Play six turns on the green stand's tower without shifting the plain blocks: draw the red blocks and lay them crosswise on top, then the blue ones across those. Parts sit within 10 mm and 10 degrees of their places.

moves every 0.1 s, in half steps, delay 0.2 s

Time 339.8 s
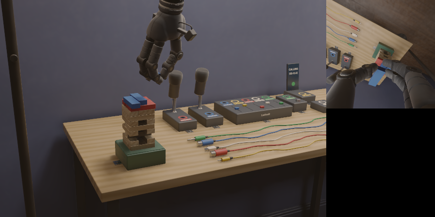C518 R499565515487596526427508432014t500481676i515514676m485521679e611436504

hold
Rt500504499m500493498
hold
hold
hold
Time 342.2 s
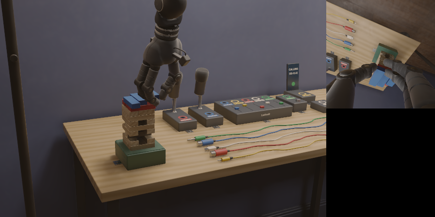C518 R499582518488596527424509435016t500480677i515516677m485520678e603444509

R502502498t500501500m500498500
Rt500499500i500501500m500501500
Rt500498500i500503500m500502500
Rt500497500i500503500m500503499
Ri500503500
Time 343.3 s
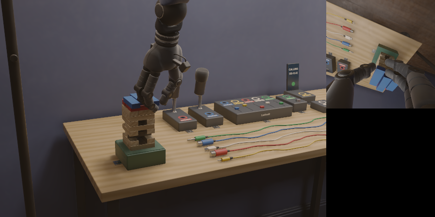C518 R499585518488596527424509435023t500476677i515521678m485523678e602445510

R501490464500504500500
R487492469500508500500
R473496479500510500500
R475498491i500501500
R486498499498504502500
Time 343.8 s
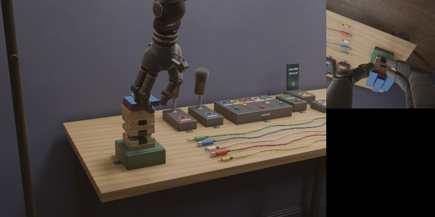C518 R496583511489595528421509439032t500472677i515526678m485527678e597444507

R493494507
R496494511
R495496515e490504500
R494498519e490504500
R495496517e493508505
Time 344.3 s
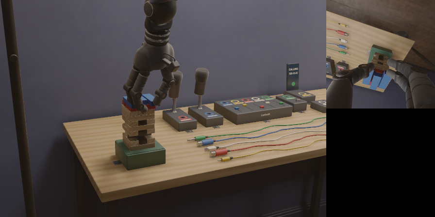C518 R493583513489596527420507441032t500472677i515527678m485527678e595444507

R497496514e495512507
R499496506e493510505
R502496500e493508505
R502496498502500500500e493506503
hold
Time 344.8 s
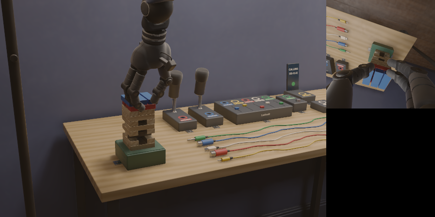C518 R492583517489596527420508441032t500472677i515527678m485527678e595445507

R503496496t500501500m500499500
R505494493498498500500t500504498i500498499m500497499
R507490485t500502500i500498500m500498500
R513484474498498498500t500503499i500498500m500498499
R517474464498496498500t500505499i500497499m500496499
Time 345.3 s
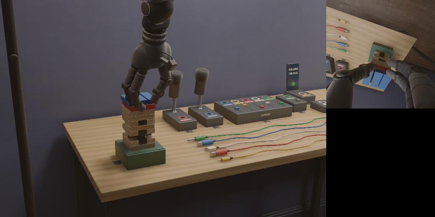C518 R492583515489596526420507440028t500475676i515526677m485525678e596445507

R518460459502496500500t500499500i500499500m500499500
R518450459506498501500
R517452464508500501500i500501501
R514458470507500503500e511490496
R510470481m500501500e510510512
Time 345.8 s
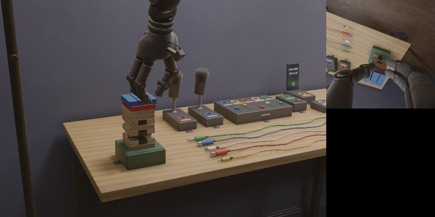C518 R496573505488595530422509439027t500475676i515524678m485524678e600437502

R506482489502500500500e503518517
R503490494e498516512
hold
hold
hold
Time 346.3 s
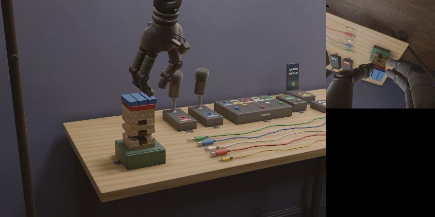C518 R497569503487594532422510439028t500474676i515525678m485525678e602439504

hold
hold
hold
hold
hold
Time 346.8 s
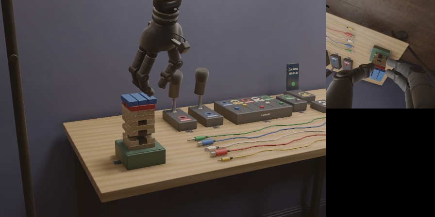C518 R497569503487594532422510439028t500474676i515525678m485525678e602439504

hold
hold
hold
hold
hold
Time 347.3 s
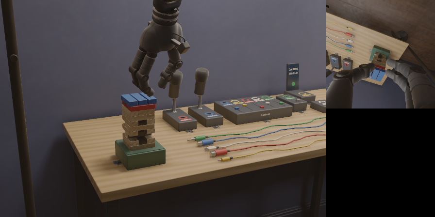C518 R497569503487594532422510439028t500474676i515525678m485525678e602439504

done
